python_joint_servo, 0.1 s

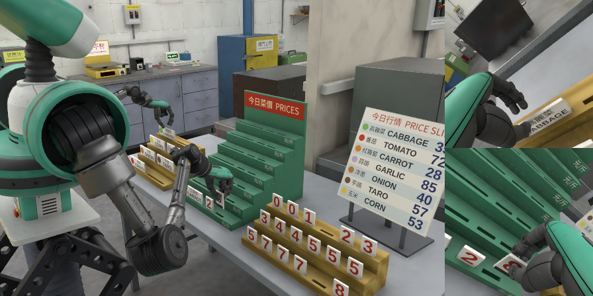R joints 19 23 -38 117 -3 -80 45, 477 -84 98, 13 0 -99, 99 -2 13, 2, tips 15 37 124, 24 54 125, 6 54 125, -10 42 56, -22 42 51. L joints 37 52 -14 77 55 -55 -3, 620 467 191, 20 1 -98, -98 1 -20, 18, tips 15 -30 124, 24 -63 125, 6 -63 125, -10 -40 66, -21 -40 59. Torso joints 285. Base. Camera -191 -930 662, 59 73 -35, 77 -64 -3
right.servo_j([0.324, 0.405, -0.663, 2.041, -0.057, -1.388, 0.785])
right.gripper.move(0.002)
right.move_thumb(0.015, 0.037, 0.124)
right.move_index(0.024, 0.054, 0.125)
right.move_middle(0.006, 0.054, 0.125)
right.move_ring(-0.010, 0.042, 0.056)
right.move_little(-0.022, 0.042, 0.051)
left.servo_j([0.642, 0.912, -0.242, 1.347, 0.963, -0.955, -0.058])
left.gripper.move(0.018)
left.move_thumb(0.015, -0.030, 0.124)
left.move_index(0.024, -0.063, 0.125)
left.move_middle(0.006, -0.063, 0.125)
left.move_ring(-0.010, -0.040, 0.066)
left.move_little(-0.021, -0.040, 0.059)
torso.move(0.285)
base.move(0.000, 0.000, 0.000)

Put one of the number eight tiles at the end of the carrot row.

right.servo_j([0.311, 0.409, -0.690, 1.994, -0.080, -1.328, 0.818])
right.gripper.move(0.000)
right.move_thumb(0.016, 0.047, 0.120)
right.move_index(0.023, 0.049, 0.123)
right.move_middle(0.006, 0.049, 0.122)
right.move_little(-0.021, 0.042, 0.051)
left.servo_j([0.640, 0.912, -0.243, 1.349, 0.959, -0.954, -0.055])
left.move_index(0.024, -0.062, 0.125)
left.move_ring(-0.010, -0.041, 0.066)
left.move_little(-0.022, -0.040, 0.058)
